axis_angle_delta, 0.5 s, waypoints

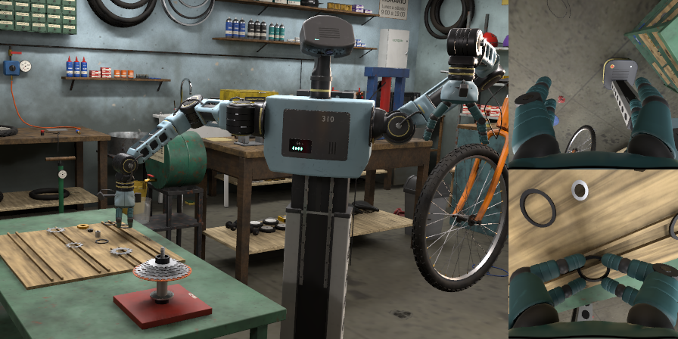R 66 -630 33, 0 0 -100, -91 -41 0, 17, tips 19 -16 109, 19 17 109, -19 18 110, -19 -18 110. L 352 368 444, 0 0 -100, 0 -100 0, 112, tips 19 66 131, 19 -66 131, -19 -66 131, -19 66 131. Base. Camera 1852 228 595, -96 -23 -17, -24 97 4

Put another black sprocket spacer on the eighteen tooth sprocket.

right position: 15.3 10.4 5.5; rotation: 0.84 0.55 -0.03 1.4; gripper: 0.3; thumb: 0.0 0.3 -0.1; index: 0.0 -0.4 -0.3; middle: 0.0 -0.6 -0.3; ring: 0.0 0.5 -0.3
left position: 0.0 0.0 0.0; rotation: -0.90 0.42 -0.06 0.1
base: 0.0 0.0 0.0
